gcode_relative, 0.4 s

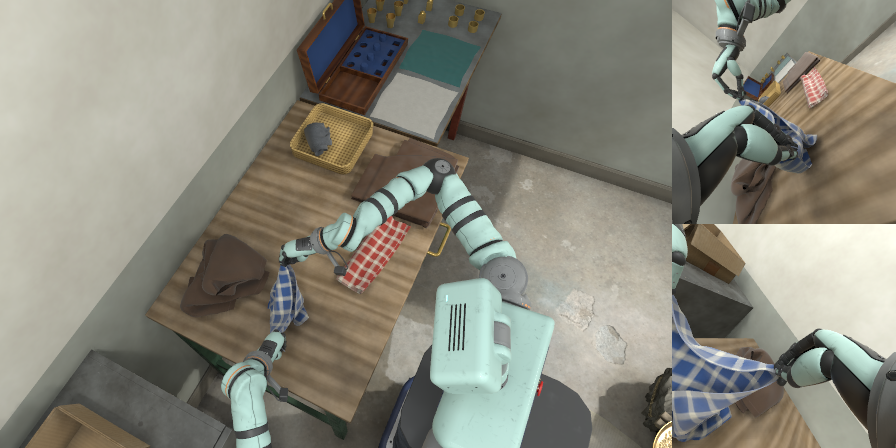R 590 -85 1046, 32 16 -93, 83 42 36, 0, tips 12 43 101, 16 47 104, 4 32 100. L 518 97 979, 4 -19 -98, -17 97 -20, 0, tips 12 -33 105, 18 -38 104, 4 -39 106. Base. Camera 196 309 2148, 26 -43 -86, -89 -45 -5

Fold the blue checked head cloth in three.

T1 G91 G1 X-25.4 Y-18.0 Z34.3 A0.3 B-0.4 C10.7 S0.0
T2 G91 G1 X0.4 Y13.8 Z57.1 A-3.0 B-0.5 C4.4 S0.0
